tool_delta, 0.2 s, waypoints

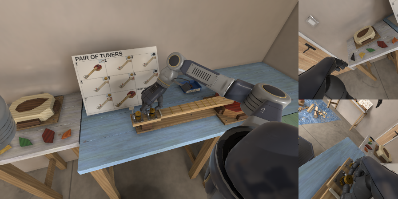R 12 472 422, -1 100 0, -89 -1 -46, 13, tips 17 27 107, 18 67 108, 6 44 74, -10 41 66, -22 39 59. L -537 302 43, 0 100 0, 53 0 -85, 96, tips 15 12 123, 21 -106 124, 4 -106 125, -13 -107 122, -28 -104 102. Base. Camera 1370, 0 69 73, 100 0 0

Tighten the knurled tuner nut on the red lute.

R500501500501500452496t500502500i500495500m500500500r500500500l500500500 L500500500
